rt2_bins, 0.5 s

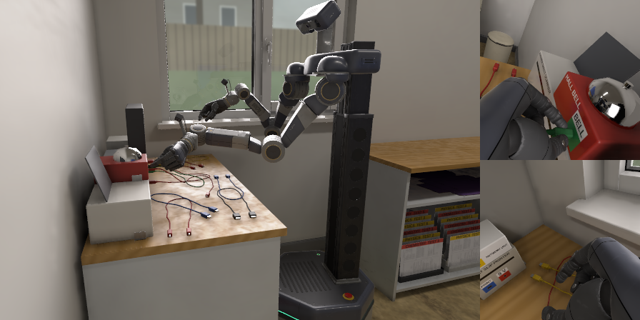R 527 -267 994, 56 47 -68, 64 -76 0, 19, tips 15 23 125, 15 71 125, 6 43 74, -10 40 66, -21 39 59. L 715 244 897, 87 25 -43, 26 -96 -3, 0, tips 10 -40 122, 16 -59 126, 7 -45 63, -10 -41 57, -22 -41 51. Base. Camera 561 1373 1175, -13 -96 -23, -99 13 0

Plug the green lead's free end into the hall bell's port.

0 129 128 128 128 128 128 204 128 128 128 128 128 128 128 128 128 128 128 128 128 128 128 120 128 130 128 129 131 241 124 165 145 121 91 146 127 129 133 128 129 134 128 129 133 128 128 128
